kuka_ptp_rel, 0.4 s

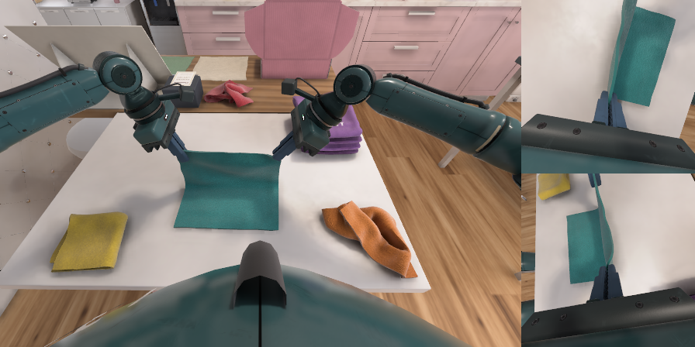R joints 73 37 -75 96 96 -66 -37, 486 -43 926, 3 58 -82, 100 0 3, 3. L joints 75 47 -75 95 91 -82 -44, 496 182 911, 3 -28 -96, -100 0 -3, 3. Torso joints 363. Base. Head 0 49. Camera 107 0 1288, 66 0 -75, 0 -100 0

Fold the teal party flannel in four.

R: PTP_REL {A1 0.04, A2 5.99, A3 -2.51, A4 13.73, A5 -9.32, A6 6.53, A7 7.10}
R: GRIP(6.1)
L: PTP_REL {A1 -1.93, A2 6.94, A3 0.30, A4 14.77, A5 -6.90, A6 5.77, A7 6.85}
L: GRIP(0.1)
SET_torso({t1 -0.9})
